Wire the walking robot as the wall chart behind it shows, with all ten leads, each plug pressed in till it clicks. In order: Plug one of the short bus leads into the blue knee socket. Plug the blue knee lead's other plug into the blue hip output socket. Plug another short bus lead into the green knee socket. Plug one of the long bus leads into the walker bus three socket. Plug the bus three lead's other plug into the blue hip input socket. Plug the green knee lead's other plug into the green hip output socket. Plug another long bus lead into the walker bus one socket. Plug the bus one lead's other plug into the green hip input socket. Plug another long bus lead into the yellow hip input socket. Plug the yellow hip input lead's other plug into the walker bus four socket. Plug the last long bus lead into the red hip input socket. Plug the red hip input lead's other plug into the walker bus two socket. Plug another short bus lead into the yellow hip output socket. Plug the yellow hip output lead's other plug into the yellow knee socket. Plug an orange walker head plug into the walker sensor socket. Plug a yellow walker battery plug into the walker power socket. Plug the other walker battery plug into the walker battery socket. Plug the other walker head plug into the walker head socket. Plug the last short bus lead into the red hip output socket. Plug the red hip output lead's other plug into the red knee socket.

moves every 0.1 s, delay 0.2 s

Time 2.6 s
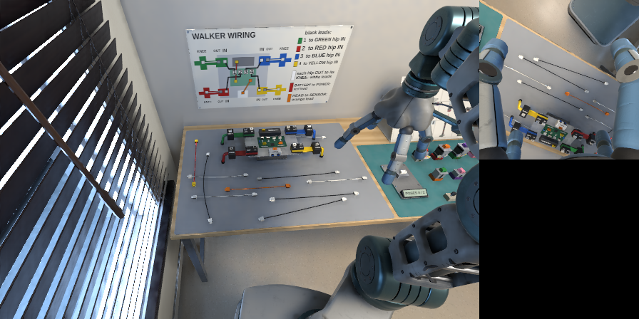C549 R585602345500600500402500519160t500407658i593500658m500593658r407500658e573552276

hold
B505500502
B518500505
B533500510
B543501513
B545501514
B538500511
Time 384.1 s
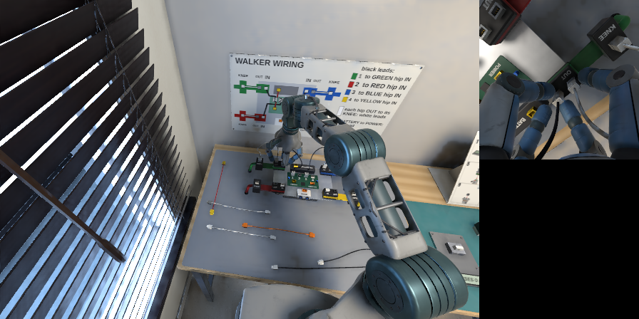C549 R545677403500600500515500599020t500476655i546500659m500515657r472500660e562595335

Ri501500499r498500499
Rr499500498
hold
hold
hold
R500487500
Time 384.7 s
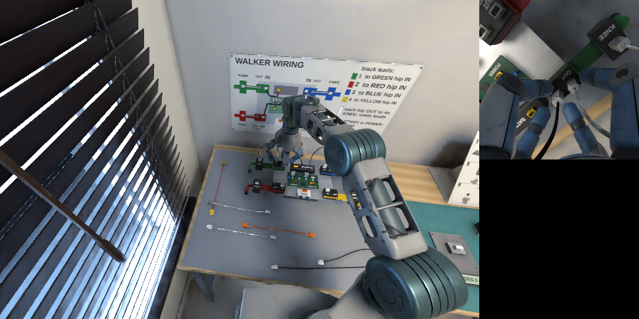C549 R545677403500600500515500599025t500476657i547500658m500520657r470500657e562595335

R500472500e501491496
R500461499e501488495
R500456499
R500453500
R500453500
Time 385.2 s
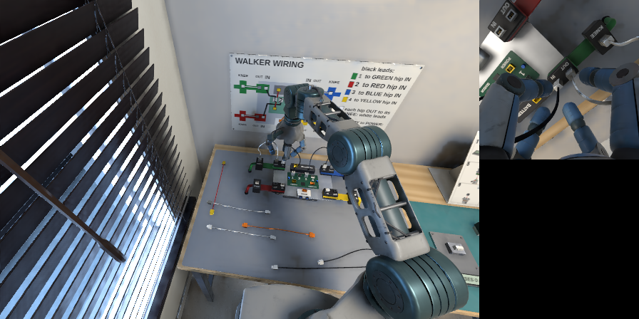C549 R545662403500600501515499599025t500476657i547500658m500520657r470500657e563589333

R500459500
R500468500
R499483500
R499494500
hold
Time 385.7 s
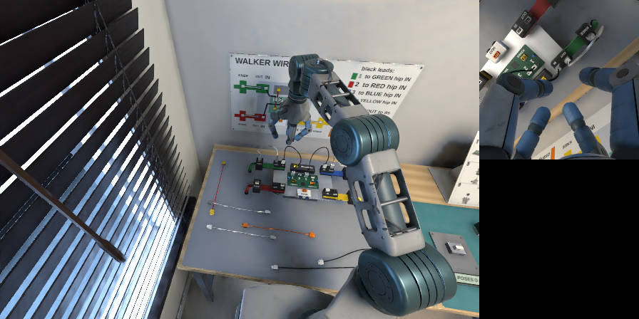C549 R545643403500600501515499599025t500476657i548500658m500520657r470500657e562582332

hold
R500500500t500487500i494500502m500498500r506500501
Rt500481503
Rt500480503i494500502r506500501
Rt500479502i494500502r507500500
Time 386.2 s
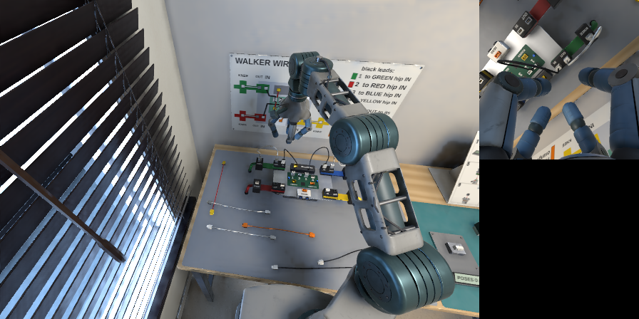C549 R545643403500600500515499599035t500465658i544500659m500519657r473500658e561582332

Rt500481499i493500501r507500499
Rt500483498i492500500
Rt500484497i490500499
Ri490500499
Ri490500498
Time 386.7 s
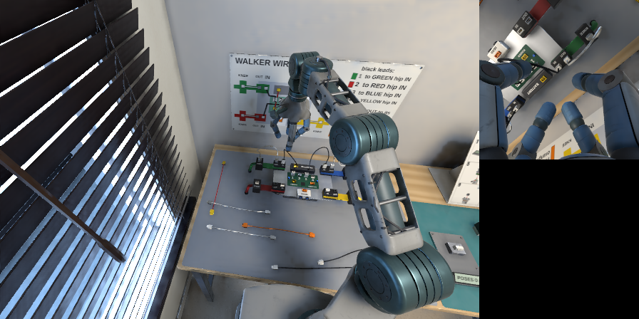C549 R545643403500600500515500599066t500433658i532500660m500518657r482500657e561582332

Rt500498500i490500498
Ri490500498
hold
R501500499
R506499491499503500500
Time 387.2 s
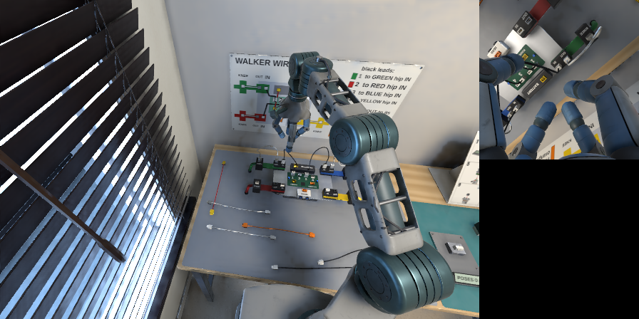C549 R545643403500600500515499599069t500430658i519500658m500518657r482500657e561582332

R513498482499507501500e516488484
R522497471500512501500
R527497463500515500500
R530496457500517500500
R532496455500518500500
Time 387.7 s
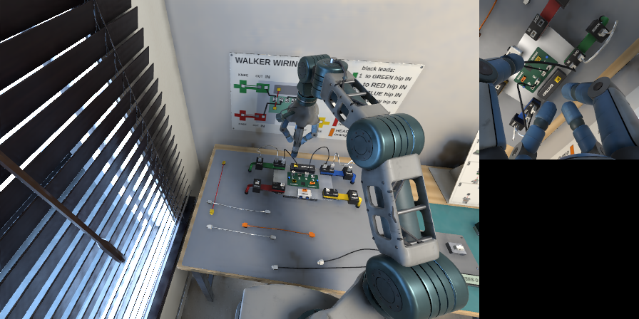C549 R553642391500600500531500595069t500430658i518500658m500518657r482500657e569575321

R533496454499519500500
R533496454499518501500
R532498455499518501500
R533501455499518500500
R532506457499518500500
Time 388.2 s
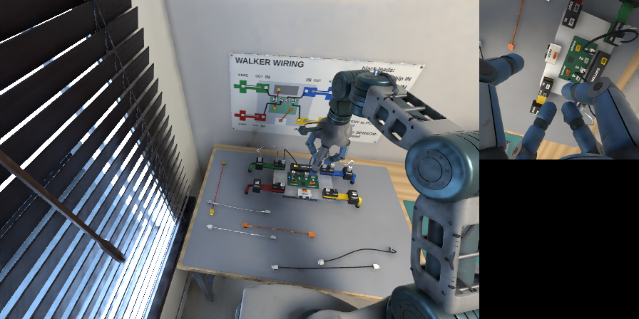C549 R570640367500600501561500579069t500430658i518500658m500518657r482500657e580564296

R530511459499518500500
R529516461499517500500
R529519462499517500500e508497469
R528521463500517500500e506500471
R528522462500517500500
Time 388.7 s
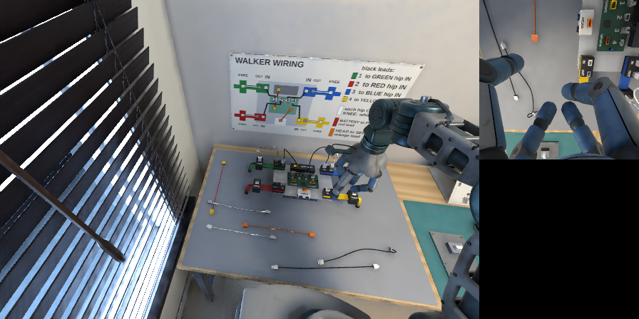C549 R588648343500600500585500553069t500430658i518500658m500518657r482500657e586560276

R528522463500517500500
R528522463500517500500
R528521462500516500500
R528521462499516500500
R528522463499517500500
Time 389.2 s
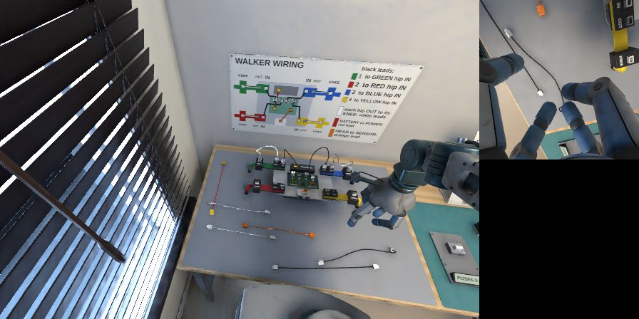C549 R603660323500600500597500524069t500430658i518500658m500518657r482500657e589559263

R526524465500516500500
R520527473500512500500
R513530482500508500500
R507533490500505499500
R503534495
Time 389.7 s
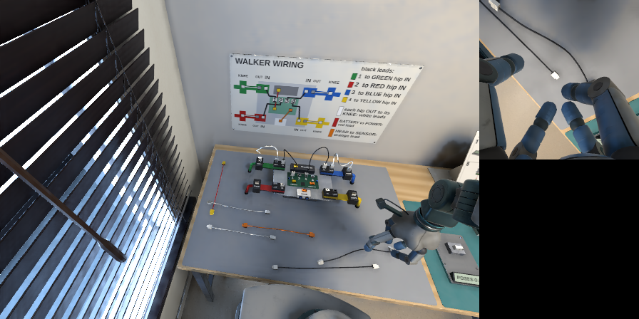C549 R613673309499600500600501502069t500430658i518500658m500518657r482500657e592560259

R501534498e506516516
R500534500
R500531500
R500527500
R500516500
